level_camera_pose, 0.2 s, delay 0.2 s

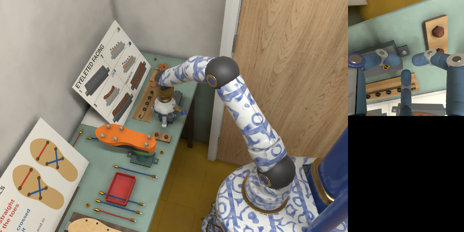R -71 1129 791, -4 100 -2, -89 -4 -45, 22, tips 0 -19 132, 17 9 132, -17 10 132. Base. Camera 1178, -2 81 58, 100 3 0
R482782448496600498411496455022t500500500i500500500m500500500 B500500500

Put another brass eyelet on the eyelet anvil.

R481783426487599491412485456022
